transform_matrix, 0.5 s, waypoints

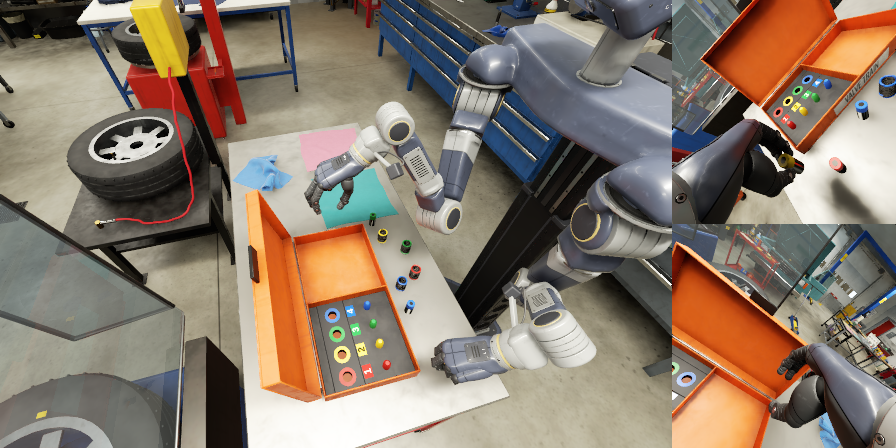R 501 -85 284, 16 0 -99, 99 -1 16, 40, tips 15 19 125, 24 74 125, 6 74 125, -10 40 66, -21 39 60. L 331 280 121, -1 0 -100, -96 30 1, 11, tips 15 -33 124, 24 -61 125, 6 -58 125, -10 -43 56, -22 -42 51. Base. Camera 609 397 817, -16 -61 -77, -97 26 -1
right matrix: 0.009 0.988 0.156 0.501 1.000 -0.009 -0.001 -0.085 0.000 0.156 -0.988 0.284; gripper: 0.040; thumb: 0.015 0.019 0.125; index: 0.024 0.074 0.125; middle: 0.006 0.074 0.125; ring: -0.010 0.040 0.066; little: -0.021 0.039 0.060
left matrix: -0.296 -0.955 -0.008 0.331 -0.955 0.296 0.003 0.280 -0.001 0.009 -1.000 0.121; gripper: 0.011; thumb: 0.015 -0.033 0.124; index: 0.024 -0.061 0.125; middle: 0.006 -0.058 0.125; ring: -0.010 -0.043 0.056; little: -0.022 -0.042 0.051
base: 0.000 0.000 0.000

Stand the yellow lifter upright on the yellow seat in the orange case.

right matrix: 0.089 0.992 0.092 0.428 0.996 -0.089 -0.009 -0.145 -0.001 0.093 -0.996 0.231; gripper: 0.039; thumb: 0.015 0.020 0.124; little: -0.021 0.039 0.059
left matrix: -0.235 -0.972 -0.002 0.411 -0.972 0.235 0.003 0.236 -0.003 0.003 -1.000 0.125; gripper: 0.000; thumb: 0.019 -0.058 0.114; index: 0.021 -0.046 0.120; middle: 0.006 -0.047 0.120; little: -0.021 -0.041 0.051
